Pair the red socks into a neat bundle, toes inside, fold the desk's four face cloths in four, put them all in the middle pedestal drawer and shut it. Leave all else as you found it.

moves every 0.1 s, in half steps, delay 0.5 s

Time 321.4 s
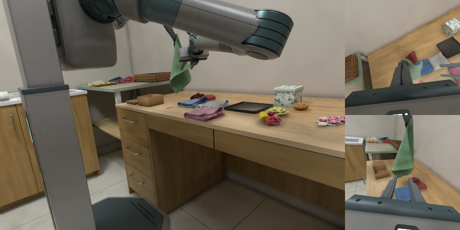C513 R516503524483538591598500519040e555486384 L505460567548580535539516409003e415420603

R501496498497494503500 L501498498500518497500
R500494500497492503500 L501498498500520497500
R499494502497492503500 L501498498500524500500
R500494503498490506500 L503498500500528500500
R503492503496488507500 L506498499500530500500
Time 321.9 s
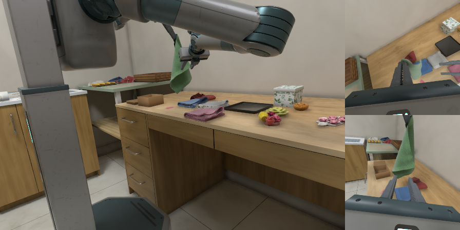C513 R516503524480538590598501521040e556483383 L506460566550581532533516407003e413421604

R503492503496486507500 L506498499500534500500
R503490503496486507500 L506498499500536500500
R505490504495486509500e519444518 L504498498498538499500
R505488504495484509500e517448524 L505498497500540497500
R508488506495484509500e512466523 L507498498500542497500
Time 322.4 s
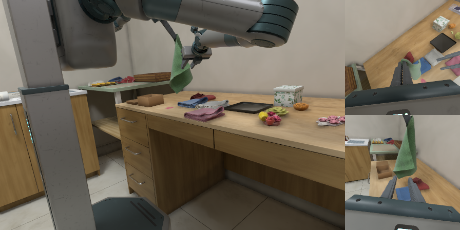C513 R517502525473539588596505527040e559476384 L507460566555580523517516403003e407424606

R505486507495484509500e506492521 L507498498500542500500
R503488505495484509500e502510523 L507498498500542500500
R502488504495482509500e501520521 L507496498500540500500
R500488503497482510500 L505496497501540498500
R500488503497484510500 L504498498500538500500
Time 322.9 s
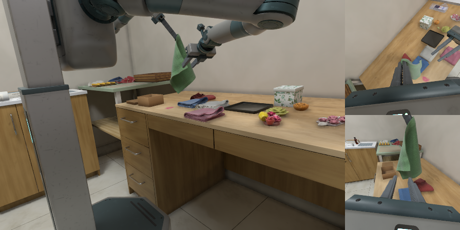C513 R518500525462539584592511537040e563465387 L508460566559580507491516402003e401429608

R500490503497486510500 L504498498500534500500
R500490503496488507500 L504498498500532500500
R500492503498490506500 L504498498500528500500e504508501
R499494502499490504500 L503498497501526498500
R496496502499492504500 L503498497501522498500
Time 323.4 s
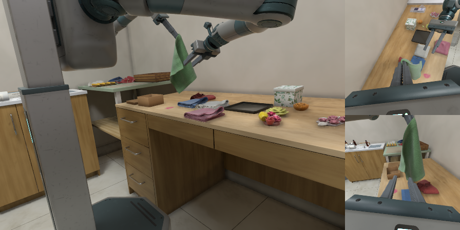C513 R520498527449539577586519547040e563468391 L510460566559580490462516409003e398433609

R496498502497494503500 L503498497500518500500
R493498505497496503500 L503498497500516500500
R491498508499496502500 L501498498500514500500
R488498511499496502500 L501498498500514500500
R487498513499496502500 L500498497500512500500
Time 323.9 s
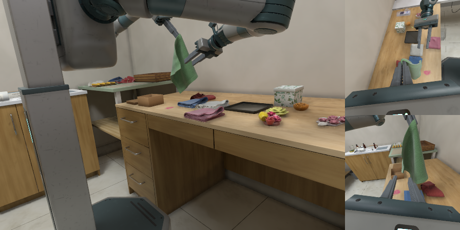C513 R520497528441538571581524554040e563471395 L511460566555580477443516419003e399435609

R487498513 L501498498500510500500
R487498513499498502500 L500498497500508500500
hold
hold
R497498500
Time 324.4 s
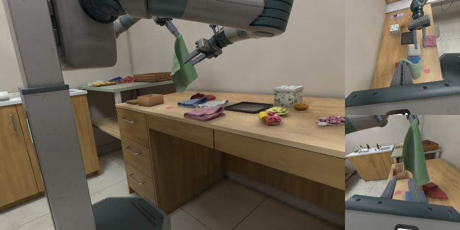C513 R519497529438537569578527556040e563472398 L512460566552580471434516426003e401436609

hold
hold
hold
hold
hold
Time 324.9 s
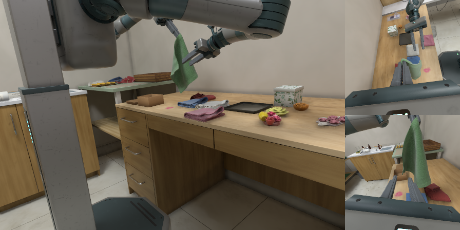C513 R517497531436537568577528557040e563472401 L512460566551580469431516429003e402436609

R476506527503500500496
R455514551e500510560
R442518564501498498496
R448516561
R458514548500500500500
R467514535
R475510524
R479510519
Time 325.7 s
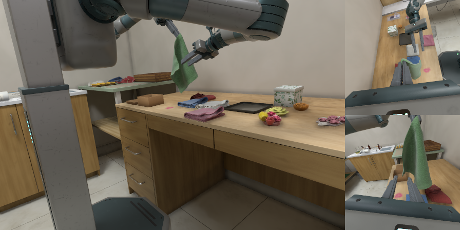C513 R513498536436537568577527558032e563473408 L512460566551580469431516429003e402436609

R484506513
R487506510
hold
hold
hold
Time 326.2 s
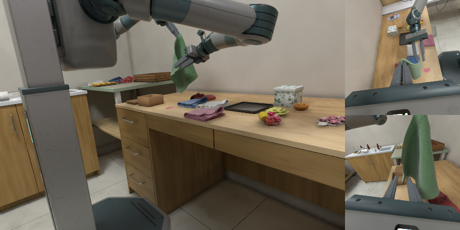C513 R505502546436537568577527558032e563475417 L512460566551580469431516429003e402436609

R500498497500500500494
hold
hold
R498498499500500500494
hold
R497498497500500500494
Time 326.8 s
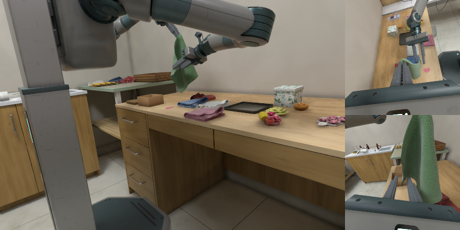C513 R503503548436537568577527558032e562476418 L512460566551580469431516429003e402436609

hold
R498498499500500500495
hold
R498498499500500500497
hold
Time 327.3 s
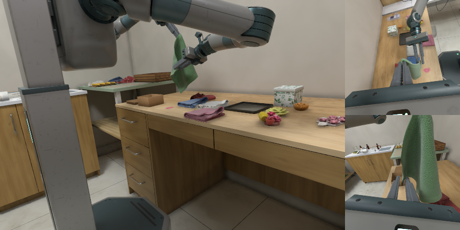C513 R503503548436537568577527558014e562476418 L512460566551580469431516429003e402436609

hold
hold
R500498497501500498497
hold
hold
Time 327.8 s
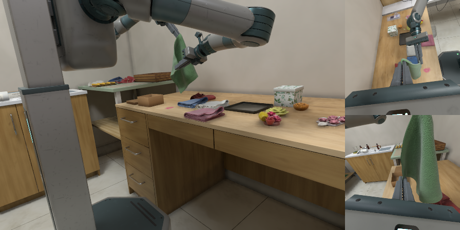C513 R503503548436537568577528558003e562476418 L512460566551580469431516429003e402436609

R498498499500500500504
hold
hold
hold
hold
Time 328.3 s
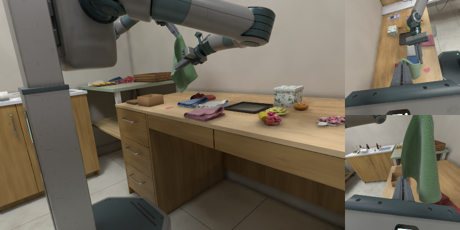C513 R503503548436537568577527558003e562476418 L512460566551580469431516429003e402436609

R500492474494498492500e510466490 L485496490500502500500
R501484452487498484500e519432480 L471492484500504503500
R502478434484496479500e523412472 L459490477
R500478430482494475500e520410472 L455492473499504504500
R501478429481494476500e515416476 L455496473499504504500
R502480432481494476500e512418476 L456498475499504504500
R503480433481494476500 L458500473501504506500
R502478434482494475500 L456502472
